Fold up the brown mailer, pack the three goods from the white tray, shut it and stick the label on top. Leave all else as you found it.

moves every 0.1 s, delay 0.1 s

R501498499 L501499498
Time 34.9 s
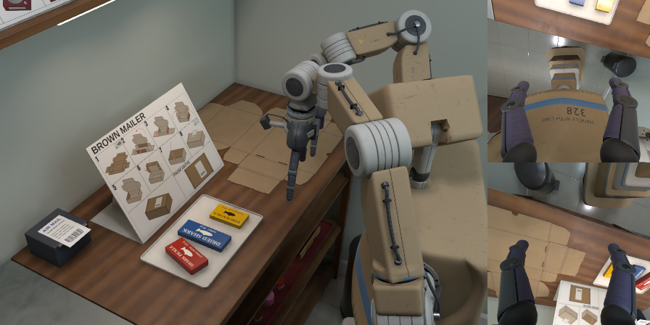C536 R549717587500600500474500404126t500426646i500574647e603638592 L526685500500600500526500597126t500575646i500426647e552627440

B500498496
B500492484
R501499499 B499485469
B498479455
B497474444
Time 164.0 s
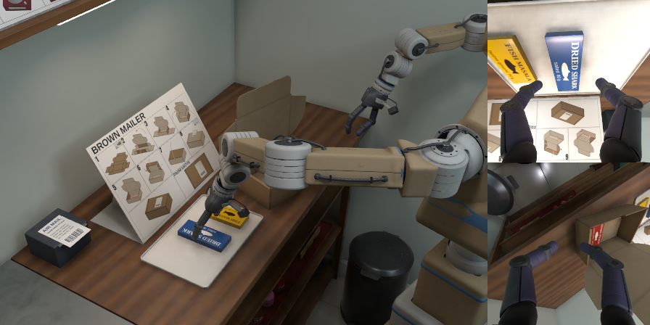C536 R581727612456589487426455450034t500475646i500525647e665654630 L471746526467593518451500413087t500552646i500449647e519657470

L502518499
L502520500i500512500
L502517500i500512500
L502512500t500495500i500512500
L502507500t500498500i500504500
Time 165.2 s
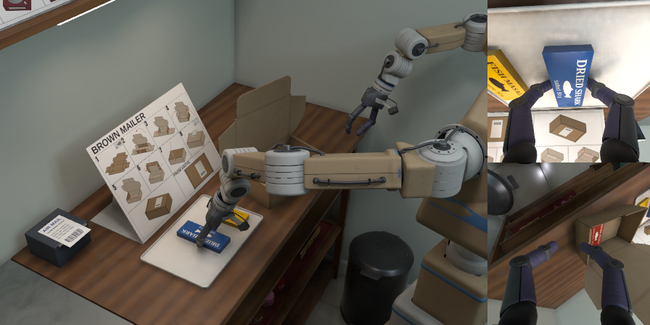C536 R581727612456589487426455450034t500475646i500525647e665654630 L471757526467593518451500413051t500535646i500467646e519663473

L501485500t500486497i500519495
L501474500t500486497i500521495
L502465499t500485496i500522494
L502469499t500484497i500523494
L501478500t500483496i500525493
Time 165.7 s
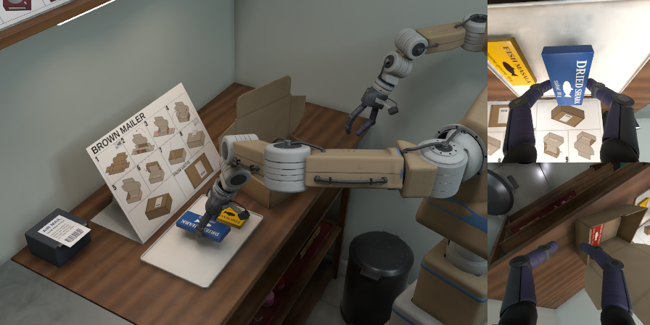C536 R581727612456589487426455450034t500475646i500525647e665654630 L471745526467593518451500413050t500534646i500467646e519658470

L501489500
L502495500t500482496i500527492
L502497500t500481495i500528491
Lt500480495i500530491
L504497502t500479494i500531490
Re498501500 L515493513500503500500e501494512
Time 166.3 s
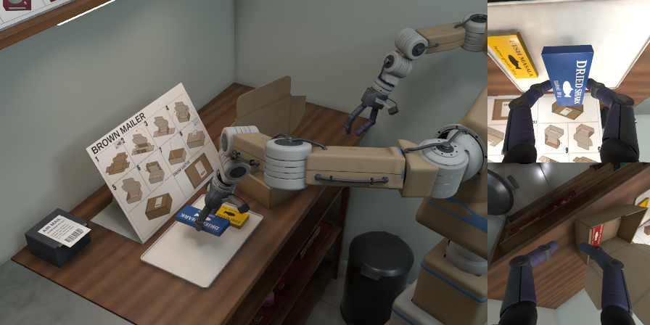C536 R581727612456589487426455450034t500475646i500525647e665654630 L471742526467593518451500413050t500534646i500468646e519655469

L527487527499506500500t500477494i500533489
L536484536498507500500t500476493i500534488
L541483542499508499500i500535487
L546482547499508499500t500475492i500537486
L547483549500508499500e511492542
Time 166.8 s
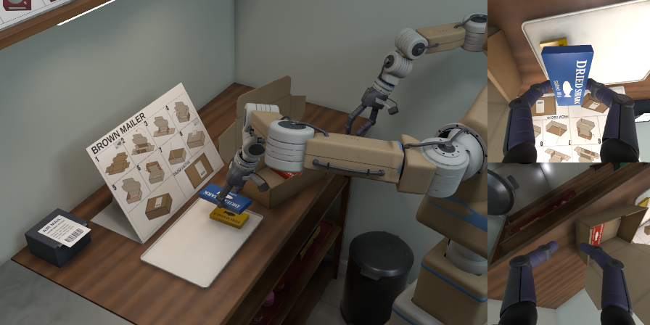C536 R581727613456589487426455450034t500475646i500525647e665654630 L490735547471593520440499420049t500534646i500468646e521651482

L547487552501509500500t500473492i500539485e515493545
L545492553501508500500t500473491i500540484e520497549
L539499550501507500500t500472491i500541483e522503546
L533503547501507500500t500471490i500542482
L528507541501507500500t500470490i500543482
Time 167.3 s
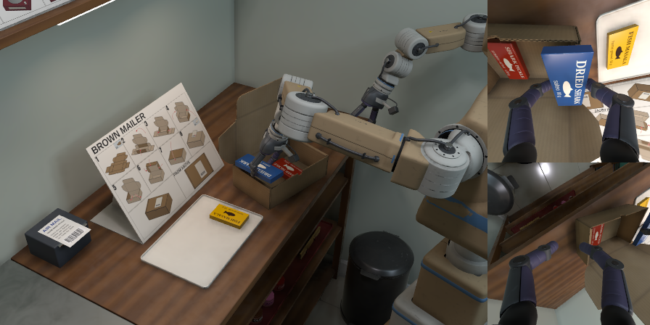C536 R581727613455589487426455450034t500475646i500525647e665654630 L510732573474593525430499429049t500533646i500468646e528649502

L523511535501506501500i500544480
L513523520
L504536505
L500540498
L500538497
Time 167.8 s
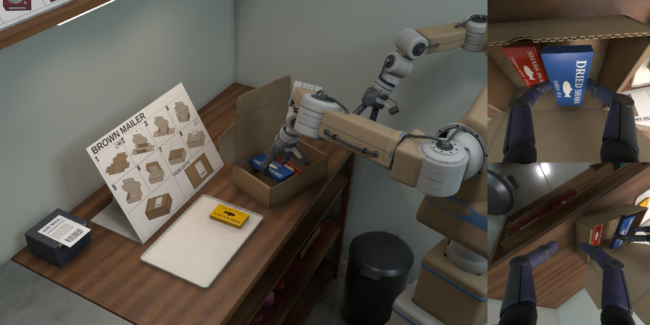C536 R581727613455589487426455450034t500475646i500525647e665654630 L518746586475593527426499433049t500533646i500468646e538658516

L500527497
L500515497
L500507498
L500503498
Lt500469489i500543481
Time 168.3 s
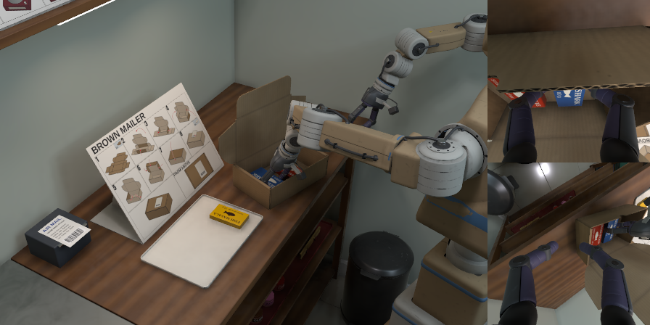C536 R581727613455589487426455450034t500475646i500525647e665654630 L518757586475593527425500433049t500533646i500468646e540667518

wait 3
Lt500484496i500524494
Lt500499500i500501500
Lt500502500i500498500
Lt500504500i500496500
Lt500510500i500490500
Lt500519500i500480500
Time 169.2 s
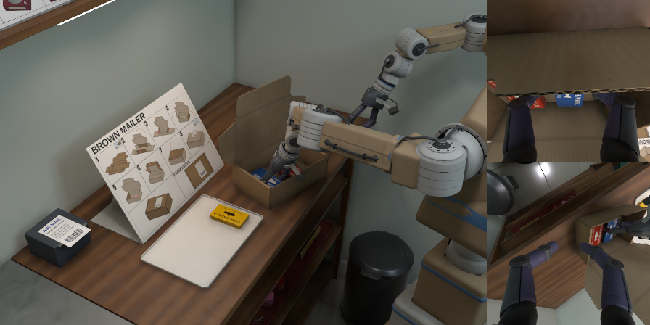C536 R581727613456589487426455450034t500475646i500525647e665654630 L518757586475593527425500433055t500536646i500465646e540667518

Lt500514500i500478499
Lt500507500i500481499
Li500487498
Lt500499500i500493499
Li500497499
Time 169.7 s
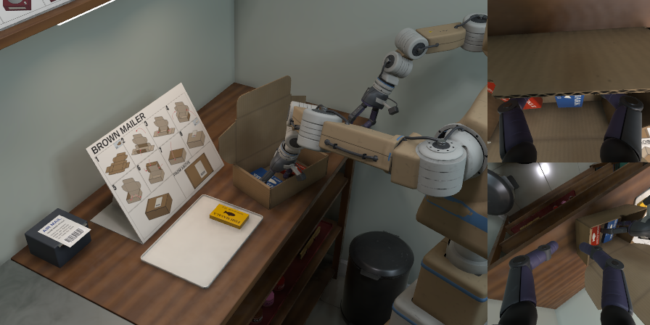C536 R581727613456589487426455450034t500475646i500525647e665654630 L518757586475593527425500433094t500552646i500442646e540667518

Li500501500
L501493499i500503500
L501484498i500506501
L501472498i500507501
L501460498i500506501e496474499
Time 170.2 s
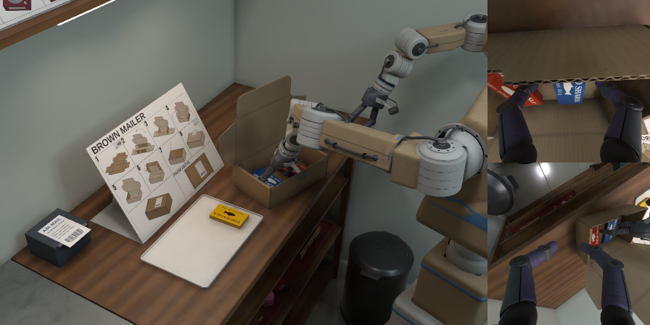C536 R581727613456589487426455450034t500475646i500525647e665654630 L518754586475593527425499433092t500551646i500443646e539665517

L501455498e498469498
L501455498
L494464491500498499500
L482481478501494498500
L471493464501491498500
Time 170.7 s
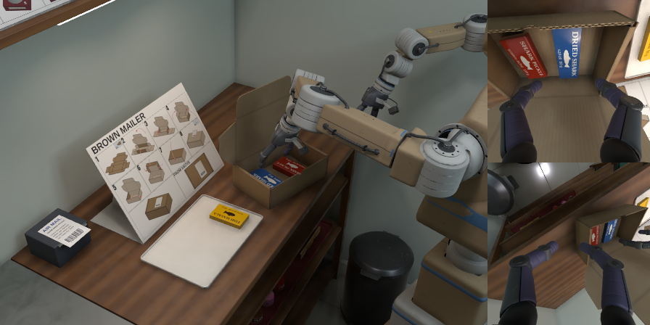C536 R582727613455589486426455450034t500475646i500525647e665654630 L517733584475593528426500432087t500552646i500448646e536651513

L465498453500488498500
L462504446500487499500
L461512444499487500500
L464519449498488501500e488508471
L468523457498488502500
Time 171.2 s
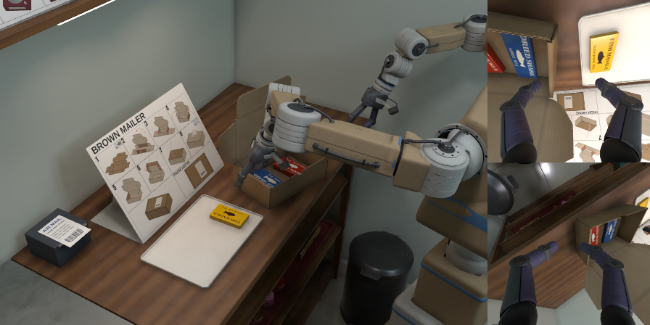C536 R581727612455589487426455450034t500475646i500525647e665654630 L498734560471593523442502418087t500552646i500448646e524651493

L477522471499491502500
L490518487
L499512497
hold
hold
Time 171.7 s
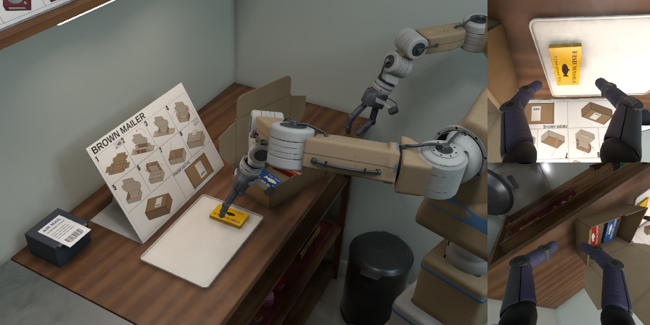C536 R581727612456589487426455450034t500475646i500525647e665654630 L487745546467593517453500412087t500552646i500448647e521657486

hold
hold
L502509499t500491500i500512500
L502519499
L501520500t500492500i500512500
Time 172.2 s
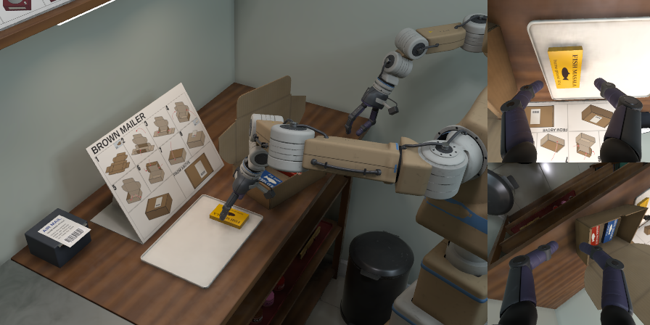C536 R581727612456589487426455450034t500475646i500525647e665654630 L488749546467593517453499412077t500547646i500454647e521658486

L501517500t500494500i500512500
L502513499t500495500i500512500
L502508499t500492500i500505500
Lt500499500
L501499499t500491499i500513497
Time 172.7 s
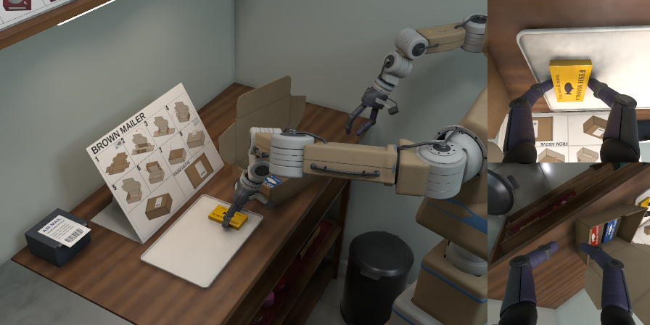C536 R581727612456589487426455450034t500475646i500525647e665654630 L488757546467593517453499412054t500538646i500467647e522664488

Lt500480496i500531490
Lt500469490i500544480
Li500542481
Lt500468489i500544480
hold
L502497500t500469490
L502492500
